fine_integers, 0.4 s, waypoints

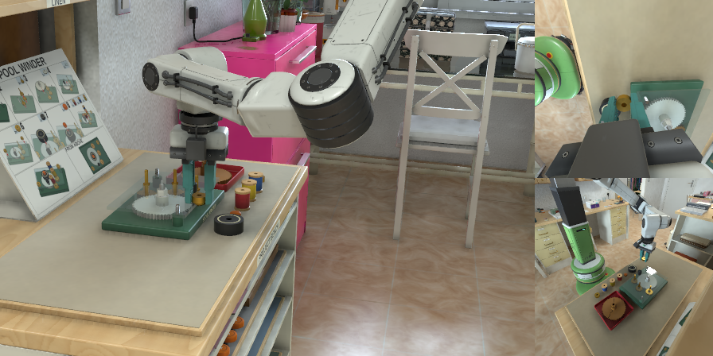R 648 89 99, 0 0 -100, 99 14 0, 25. Base. Camera 281 1294 554, 19 -93 -32, -98 -21 3
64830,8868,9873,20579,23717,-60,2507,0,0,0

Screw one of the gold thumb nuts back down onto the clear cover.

69182,7211,9427,18686,25294,-55,0,-7,5,2
